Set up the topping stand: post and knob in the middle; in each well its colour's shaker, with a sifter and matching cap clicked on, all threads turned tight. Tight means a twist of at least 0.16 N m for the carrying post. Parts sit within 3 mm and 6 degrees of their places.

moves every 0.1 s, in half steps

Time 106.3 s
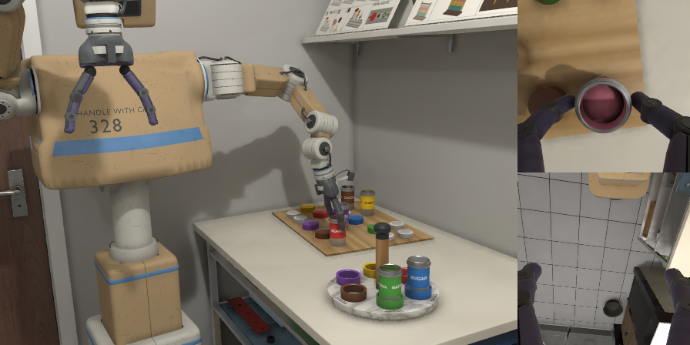C512 R436525495500600500588500548126t500426646i500574647e385459519 L556623642524597505520500402055t500535646i500464647e524520680

Lt500495500i500505500
Lt500495500i500505500
Lt500495500i500505500
Lt500501500i500505500
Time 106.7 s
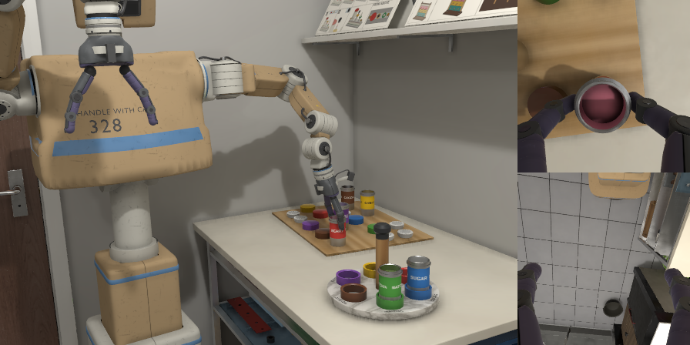C512 R436525495500600500588500548126t500426646i500574647e386459519 L556623642525597505520500402045t500530646i500469647e524520680

Lt500498499i500504499
Lt500492498i500511497
L498494500t500486497i500517495
L498478498t500485496i500519494
L501458492500496500500i500520494
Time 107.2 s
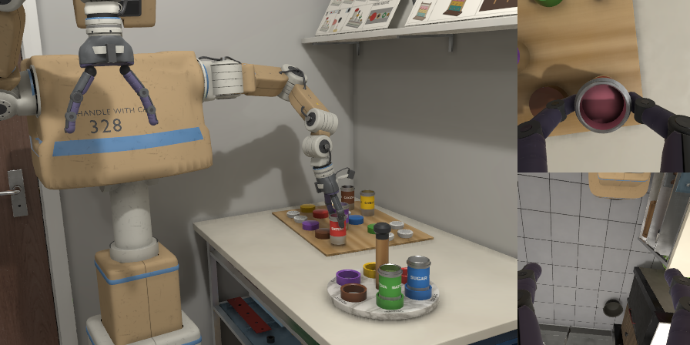C512 R436525495500600500588500548126t500426646i500574647e386459519 L556620641524597504520499402042t500529646i500470646e524520680

L512446465500490500500
L524446434502484500500
L532460417502480500500
L538474406502480500500
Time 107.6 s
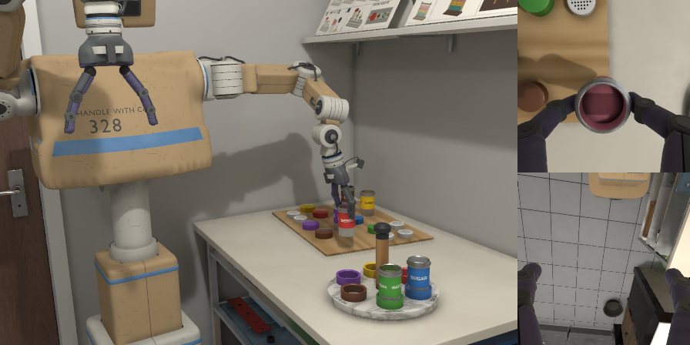C512 R436525495500600500588500548126t500426646i500574647e386459519 L562611627524597508532500405042t500529646i500470646e534517670

L538484402500480500500
L538490404500480500500
L538492404500480498500
L536492404500480498500e539490382
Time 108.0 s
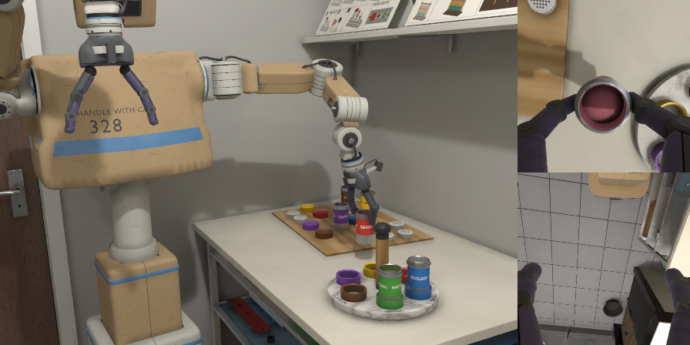C512 R436525495500600500588500548126t500426646i500574647e385459519 L571610605522597512546500411042t500529646i500470646e547516646

L536492404500482500500e524488382
L538492406500482498500e514492385
L538494406498480498500
L538494404498480498500
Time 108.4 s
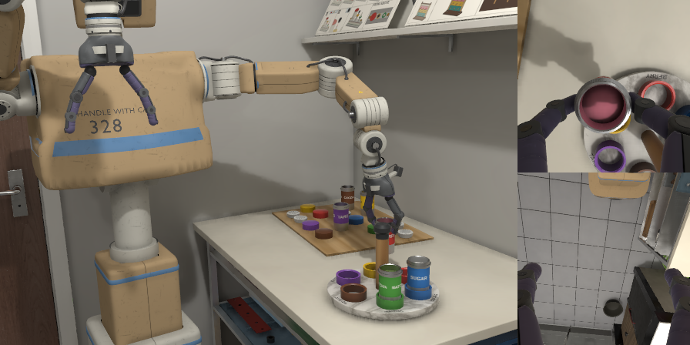C512 R436525495500600500588500548126t500426646i500574647e385459519 L580609584520597515559500419042t500529646i500470646e551514620

L537498408500482498500
L537502408500482498500
L529510427500486498500
L518512450498492498500
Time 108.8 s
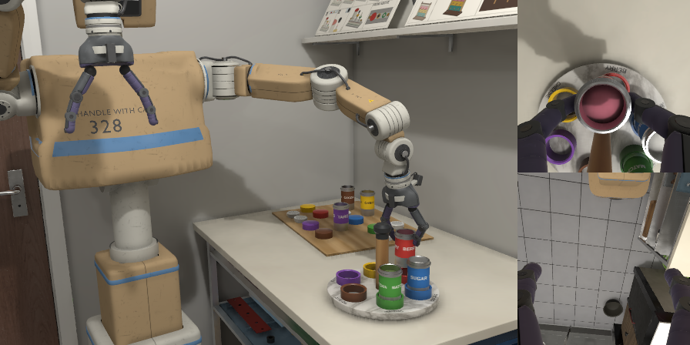C512 R436525495500600500588500548126t500426646i500574647e385459519 L587611566517597518568501427042t500529646i500470646e544519593

L507506475498496498500
hold
L498496504
hold
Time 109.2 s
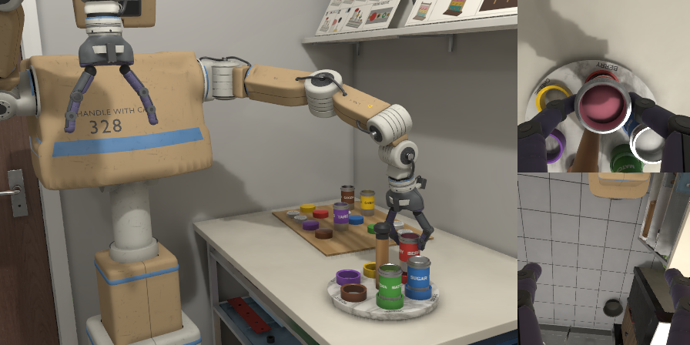C512 R436525495500600500588500548126t500426646i500574647e385459519 L588612564517597517569500428042t500529646i500470646e540523587

hold
hold
hold
L493494507
